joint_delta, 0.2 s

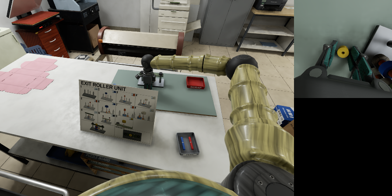R joints 85 51 80 88 87 76 -20, 812 -351 31, 0 0 -100, 85 -53 0, 43. Torso joints 813. Base. Head -24 46. Camera 124 -34 723, 64 -28 -72, -41 -91 0

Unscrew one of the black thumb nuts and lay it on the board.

R503503510504501512520500 T503 B500500500 E500500
